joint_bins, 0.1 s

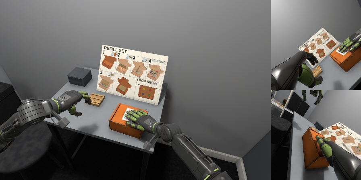R joints 71 53 -83 98 98 -30 -25, 535 -127 833, 19 26 -95, 50 80 32, 28, tips 56 104 74, 29 142 99, 8 153 103, -17 144 99, -40 123 85. L joints 51 34 -36 135 27 -96 45, 472 117 985, 41 -9 -91, -88 21 -42, 45, tips 15 -17 124, 24 -77 125, 6 -77 125, -10 -41 66, -21 -39 59. Torso joints 326. Base. Camera 76 -218 1506, 73 19 -65, 28 -96 3

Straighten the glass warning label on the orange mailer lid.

127 133 129 133 128 129 127 69 128 128 128 127 128 128 128 128 128 128 128 128 128 128 128 128 128 128 128 128 128 128 119 128 128 128 128 128 128 128 128 128 128 128 128 128 128 128 128 128 128 128
